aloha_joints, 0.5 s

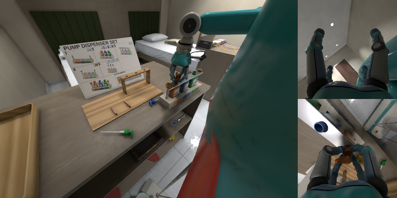R joints -11 68 -3 115 64 -85 -55, 291 -492 930, 3 1 -100, 25 97 1, 20, tips 0 -16 122, 17 0 122, 0 17 122, -16 0 122. L joints 43 -10 4 118 -41 75 -114, 229 105 1459, -71 -41 57, -59 79 -17, 126, tips 0 73 123, 73 0 123, 0 -73 123, -73 0 123. Torso joints 576. Base. Head -52 41. Camera 128 -66 1178, 46 -59 -66, -78 -62 0
[0.754, -0.171, 0.071, 2.062, -0.716, 1.307, -1.982, 1.00, 0.000, 0.073, 0.123, 0.073, 0.000, 0.123, 0.000, -0.073, 0.123, -0.073, 0.000, 0.123, -0.195, 1.188, -0.055, 2.008, 1.121, -1.479, -0.951, 0.16, 0.000, -0.016, 0.122, 0.017, 0.000, 0.122, 0.000, 0.017, 0.122, -0.016, 0.000, 0.122, 0.576, 0.000, 0.000, 0.000, -0.902, 0.722]

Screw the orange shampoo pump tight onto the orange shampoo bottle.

[0.754, -0.171, 0.071, 2.064, -0.716, 1.306, -1.982, 1.00, 0.000, 0.073, 0.123, 0.073, 0.000, 0.123, 0.000, -0.073, 0.123, -0.073, 0.000, 0.123, -0.192, 1.182, -0.063, 2.000, 1.115, -1.474, -0.955, 0.04, 0.000, -0.002, 0.114, -0.003, 0.000, 0.111, 0.000, -0.003, 0.110, 0.003, 0.000, 0.111, 0.576, 0.000, 0.000, 0.000, -0.900, 0.721]
